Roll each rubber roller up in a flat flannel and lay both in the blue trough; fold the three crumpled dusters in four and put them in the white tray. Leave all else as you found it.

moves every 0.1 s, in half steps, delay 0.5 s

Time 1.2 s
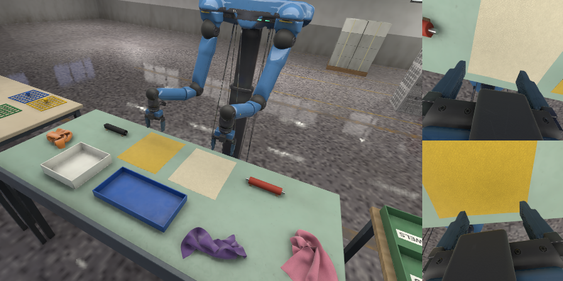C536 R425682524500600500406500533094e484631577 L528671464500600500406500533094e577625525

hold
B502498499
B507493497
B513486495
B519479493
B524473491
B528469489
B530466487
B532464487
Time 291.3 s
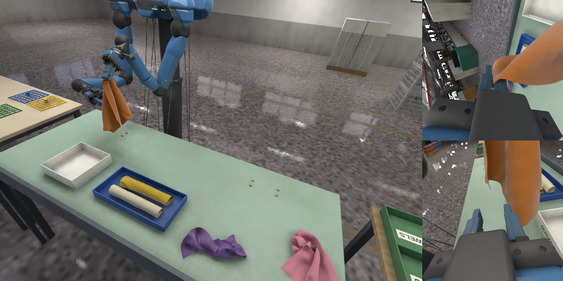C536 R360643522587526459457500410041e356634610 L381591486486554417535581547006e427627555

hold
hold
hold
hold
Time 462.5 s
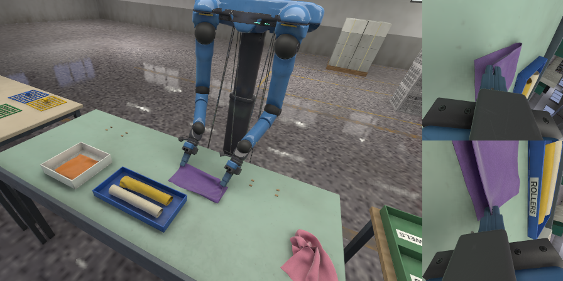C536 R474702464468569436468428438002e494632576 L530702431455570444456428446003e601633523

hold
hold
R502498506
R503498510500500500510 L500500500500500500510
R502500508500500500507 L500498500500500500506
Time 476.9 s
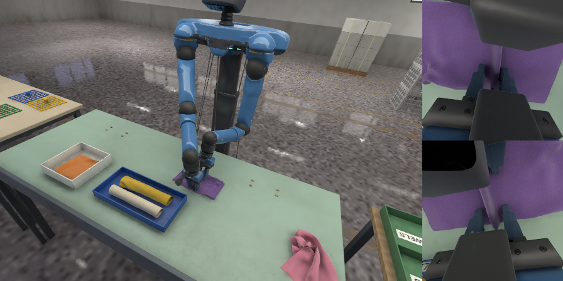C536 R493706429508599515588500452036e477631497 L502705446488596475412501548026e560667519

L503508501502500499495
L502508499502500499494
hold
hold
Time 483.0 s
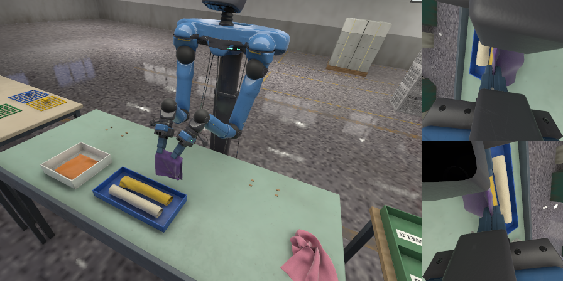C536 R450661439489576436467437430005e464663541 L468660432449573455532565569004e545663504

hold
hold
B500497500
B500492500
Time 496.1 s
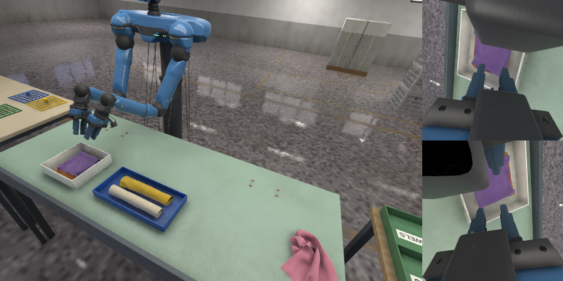C536 R334667477496586449462452421029e352656576 L351667469455583467537551578028e428655540

R514494517498504488503 L560502489511474503503
R517494520498506486500 L571504485513468502500
R519492519499506485500 L571504485511466503500
R517492520499506485500 L569504486512466505500
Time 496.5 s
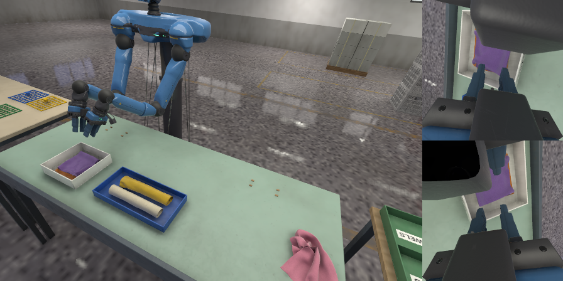C536 R334664477496587451462454420029e351654573 L351664469456584470537548579028e425653538

R515494520498506486500 L569504486512468505500
R517496520498506486500 L569504486511468503500
R517494520499506485500 L569504486511466503500
R517494520499506485500 L571504485511466503500
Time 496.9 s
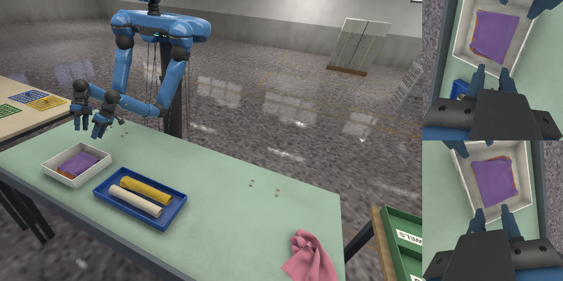C536 R337663480502587451455457422032e351655575 L363665467460586468520542588028e430655538

R518492517499506485500 L571504485509468503500
R518492517499506485500 L568504484508466504500
R517494520499506485500 L569504486509466503500
R517494520499504485500 L569504486509466503500
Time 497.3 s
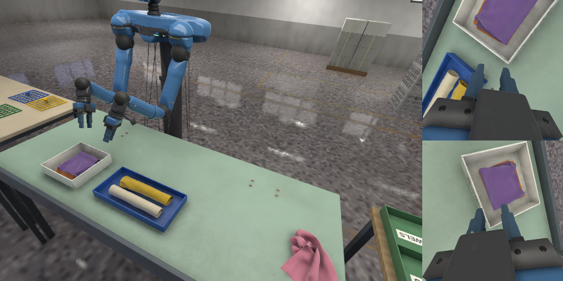C536 R340662484508586449448460424032e351657578 L377666464465587466499535594031e436657539

R517494520501504485500 L569504486508466504500
R515494520501506485500 L571504485506466504500
R517492520499506485500 L571502485506466504500
R517492520499504485500 L569502486506466504500
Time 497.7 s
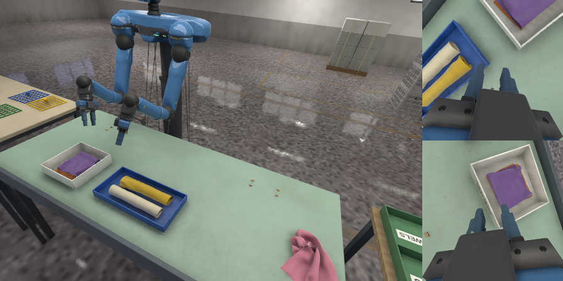C536 R345660489516584448439467428032e351658581 L395667460472589465470527591031e441659540

R517494520501504485503 L569504486506466504503
R517494520501506485500 L569504486506466504500
R517492520501506485500 L569504486504466505500
R517492520501506485500 L569504486504466505500
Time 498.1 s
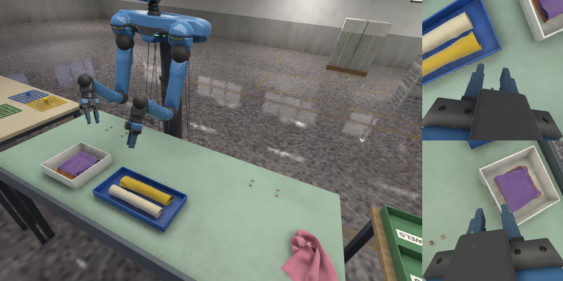C536 R348659493523582448433475430032e352660584 L410667457478590463446520582031e446660540

R516494518500504487500 L565502487502468506500
R509496510499502492500 L539500491501480504500
hold
hold
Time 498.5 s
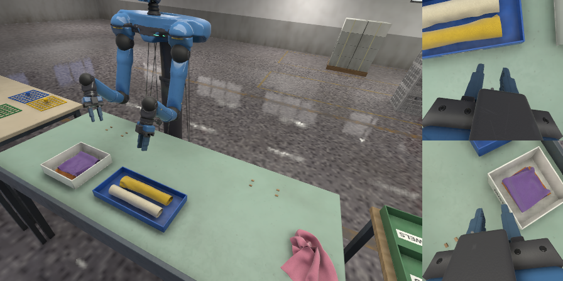C536 R352658497530579447428482433032e352661588 L424668454483591462428515568031e450660540

L500500500
hold
hold
hold
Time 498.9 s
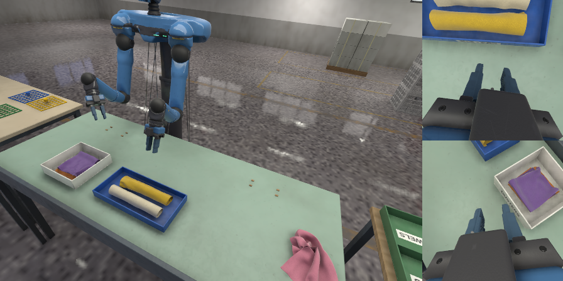C536 R355656501535576446425489435035e353662591 L437669452488591461414510550034e454661540

hold
hold
B500501500
B500504500
B500509500
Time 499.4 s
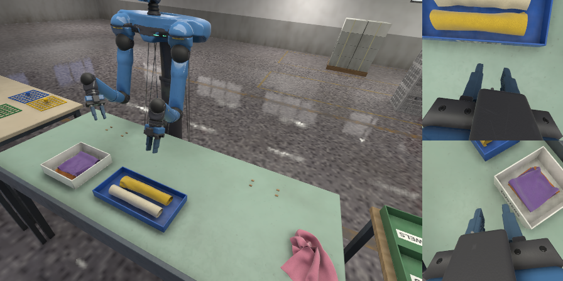C536 R355657500535576446425489435035e353662591 L437669452488591461414510551034e454661540

B500514500
B500519500
B500523500
B500527500
B500531500
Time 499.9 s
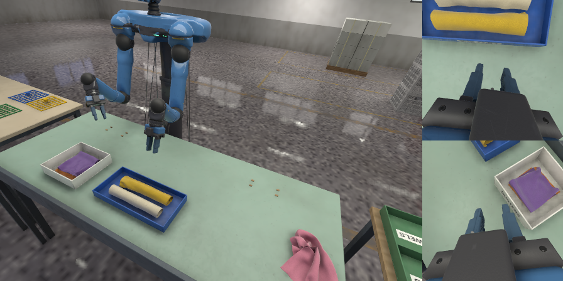C536 R355657500535576446425489435035e353662591 L437669451488591461414511551034e454661539

B500535500
B500539500
L504500499 B500543499
B500547499
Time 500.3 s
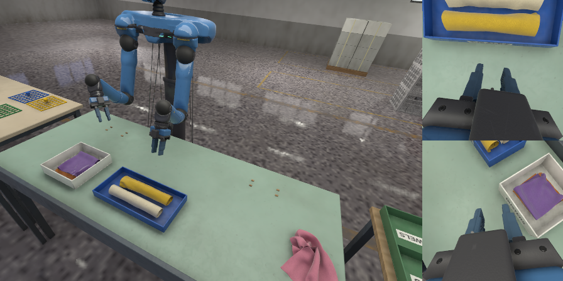C536 R362657497535576446425489435035e360662587 L444669448488591461414511551034e462661536

B500550500
B500552500
B500554500
B500557500
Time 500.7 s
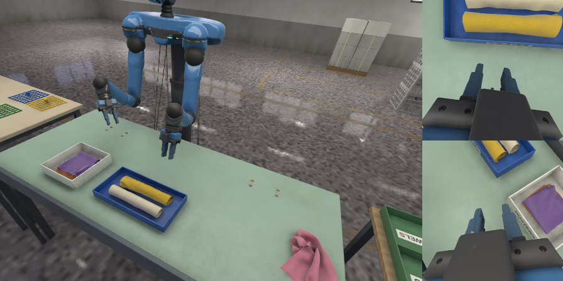C536 R376657490535576446425489435035e374662581 L458669442488591461414511551034e476661529

B500559500
B500560499
B500562500
B500562500
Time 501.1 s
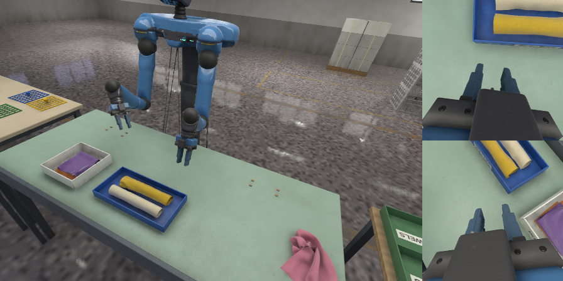C536 R399657480535576446425489435035e394662572 L481669431488591461414510551034e495661520

B500563500
B500563499
B500564499
B500563500
